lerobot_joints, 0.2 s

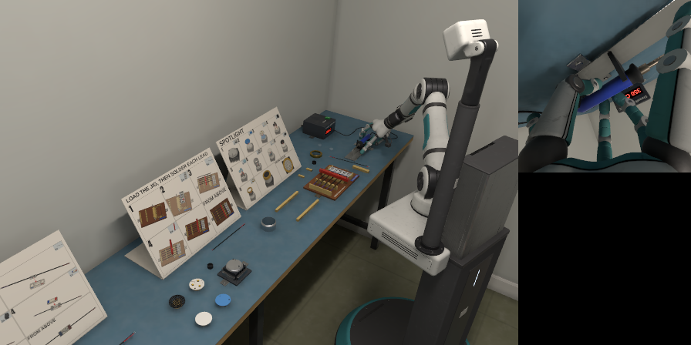R joints 42 46 85 60 42 -103, 672 -361 46, 64 20 -74, 71 22 67, 24, tips 0 -19 148, 111 -36 131, 12 16 147, -12 17 147, -113 -37 129. Torso joints 587. Base. Camera -589 1282 1105, 67 -52 -53, -61 -80 1
{"j1.pos": 42.4, "j2.pos": 45.8, "j3.pos": 85.4, "j4.pos": 59.8, "j5.pos": 41.9, "j6.pos": -103.5, "grip.pos": 15, "thumb_x.pos": 0.0, "thumb_y.pos": -19.4, "thumb_z.pos": 147.5, "index_x.pos": 111.3, "index_y.pos": -36.2, "index_z.pos": 130.6, "middle_x.pos": 12.0, "middle_y.pos": 16.3, "middle_z.pos": 147.2, "ring_x.pos": -12.1, "ring_y.pos": 16.6, "ring_z.pos": 147.0, "little_x.pos": -112.5, "little_y.pos": -36.8, "little_z.pos": 129.4, "t1.pos": 586.5, "forward.pos": 0.0, "left.pos": 0.0, "turn_left.pos": 0.0}

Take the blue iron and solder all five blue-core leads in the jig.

{"j1.pos": 42.4, "j2.pos": 45.8, "j3.pos": 85.4, "j4.pos": 59.8, "j5.pos": 42.0, "j6.pos": -103.5, "grip.pos": 5, "thumb_x.pos": 0.0, "thumb_y.pos": -17.4, "thumb_z.pos": 146.5, "index_x.pos": 113.2, "index_y.pos": -36.8, "index_z.pos": 129.4, "middle_x.pos": 11.0, "middle_y.pos": 15.3, "middle_z.pos": 146.2, "ring_x.pos": -11.1, "ring_y.pos": 15.6, "ring_z.pos": 146.0, "little_x.pos": -112.8, "little_y.pos": -37.0, "little_z.pos": 129.3, "t1.pos": 586.6, "forward.pos": 0.1, "left.pos": -0.1, "turn_left.pos": 0.0}
